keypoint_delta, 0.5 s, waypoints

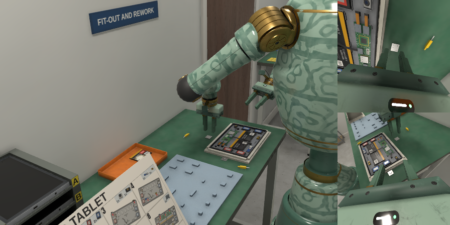R 366 612 1390, -71 51 -49, -57 0 82, 50. L 149 671 1274, 0 100 0, -84 0 55, 29. Base. Camera 717, -2 41 91, 100 5 0

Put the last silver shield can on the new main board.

R500500500 L496533499500499500501499501 B500500500
